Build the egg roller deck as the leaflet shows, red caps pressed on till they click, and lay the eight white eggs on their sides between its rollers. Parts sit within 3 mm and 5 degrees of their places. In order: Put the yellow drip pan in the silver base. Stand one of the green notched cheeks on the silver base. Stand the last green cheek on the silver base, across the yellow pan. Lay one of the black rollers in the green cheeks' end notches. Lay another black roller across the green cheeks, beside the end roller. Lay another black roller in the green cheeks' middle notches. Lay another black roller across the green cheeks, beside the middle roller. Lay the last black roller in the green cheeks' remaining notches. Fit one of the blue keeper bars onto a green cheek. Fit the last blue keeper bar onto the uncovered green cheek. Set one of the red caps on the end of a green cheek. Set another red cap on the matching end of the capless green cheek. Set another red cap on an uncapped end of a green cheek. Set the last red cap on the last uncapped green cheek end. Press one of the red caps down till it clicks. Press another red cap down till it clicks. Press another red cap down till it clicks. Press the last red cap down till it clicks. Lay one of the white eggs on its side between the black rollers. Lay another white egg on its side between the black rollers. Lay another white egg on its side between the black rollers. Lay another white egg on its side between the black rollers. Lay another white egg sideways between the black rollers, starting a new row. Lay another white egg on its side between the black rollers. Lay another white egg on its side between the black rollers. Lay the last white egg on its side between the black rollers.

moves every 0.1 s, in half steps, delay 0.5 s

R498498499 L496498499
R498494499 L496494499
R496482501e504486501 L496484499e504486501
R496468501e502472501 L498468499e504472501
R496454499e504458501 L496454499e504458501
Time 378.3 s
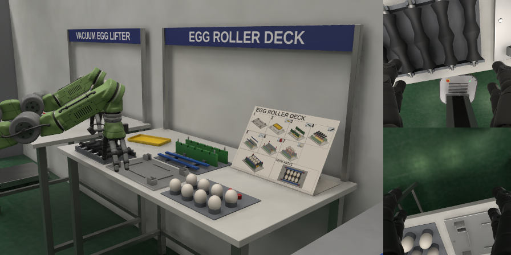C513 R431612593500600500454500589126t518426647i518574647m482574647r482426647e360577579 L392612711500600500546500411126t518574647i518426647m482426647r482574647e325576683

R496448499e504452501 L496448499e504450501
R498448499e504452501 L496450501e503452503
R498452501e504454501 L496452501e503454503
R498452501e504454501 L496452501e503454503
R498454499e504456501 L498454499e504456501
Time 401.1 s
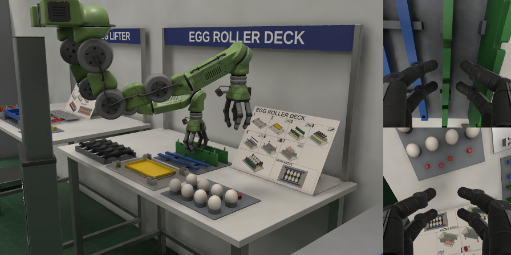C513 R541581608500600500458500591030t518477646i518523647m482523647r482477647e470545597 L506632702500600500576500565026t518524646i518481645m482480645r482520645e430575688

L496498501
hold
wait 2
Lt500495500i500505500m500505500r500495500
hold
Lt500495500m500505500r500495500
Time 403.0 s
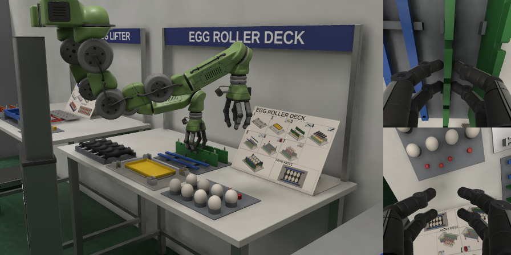C513 R541581608500600500458500591030t518477646i518523647m482523647r482477647e470545597 L506632702500600500576500565008t518512647i518488647m482488648r482512647e429575688

L498496499i500534478m500537476r500465477
L498484499t500476486
L498462499
L493444496
L486436492
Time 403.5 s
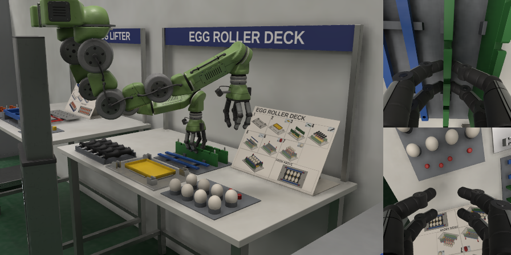C513 R541581608500600500458500591030t518477646i518523647m482523647r482477647e470545597 L506632702500600500576500565003t518509646i518490646m482490646r482509646e429575688

L467444476
L441462452
L421482434
L412494428
L413498426
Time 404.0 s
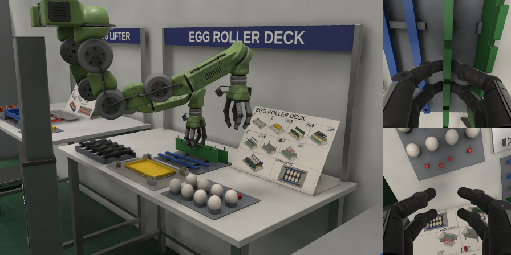C513 R541581608500600500458500591030t518477646i518523647m482523647r482477647e469545597 L505625702501600500576500565003t518509645i518490646m482490646r482509646e429573688

L413500426
L412502428
L412502428
L412500428
L412500428
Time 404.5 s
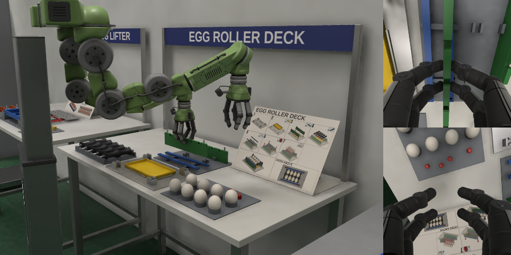C513 R541581607500600500458500591030t518477646i518523647m482523647r482477647e470545597 L488618688502600500576499565003t518509645i518490646m482490646r482509646e411578681

L413502426
L411502425
L412502428
L416504431
L429510443
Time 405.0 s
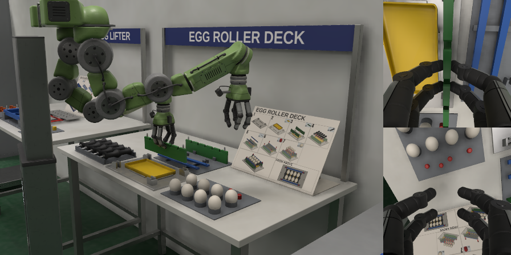C513 R541581608500600500458500591030t518477646i518523647m482523647r482477647e470545597 L466618669501600500576499565003t518509645i518490646m482490646r482509646e391581677

L449518459
L469518477
hold
L494500498
L498498499
